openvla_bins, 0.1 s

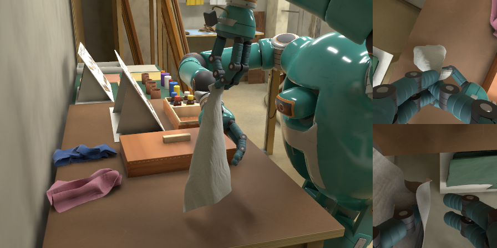R 95 77 823, 18 78 -59, 97 -7 22, 19, tips 0 -19 145, 12 17 146, -12 17 147. L 72 -88 734, -21 93 29, -59 -35 72, 0, tips 0 2 145, 12 -4 146, -12 -5 147. Base. Camera 502, 0 -94 -34

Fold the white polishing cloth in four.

128 128 128 128 128 128 23 128 128 128 128 128 128 128 128 128 128 128 128 128 128 128 0 128 128 128 128 128 128 128 128 128 128 128 128
